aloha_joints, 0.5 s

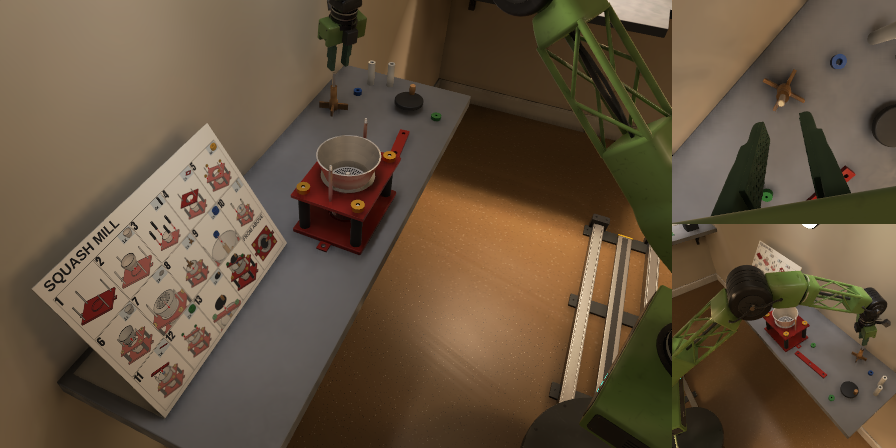R joints 6 47 67 -1 58 9, 1063 -119 136, 14 -4 -99, -26 -97 0, 32. Torso joints 549. Base. Camera 247 839 855, 45 -53 -72, -76 -66 1
[0.113, 0.819, 1.166, -0.024, 1.011, 0.161, 0.31, 0.549, 0.000, 0.000, 0.000]

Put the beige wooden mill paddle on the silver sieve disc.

[0.114, 0.889, 1.191, -0.033, 0.909, 0.166, 0.31, 0.549, 0.000, 0.000, 0.000]
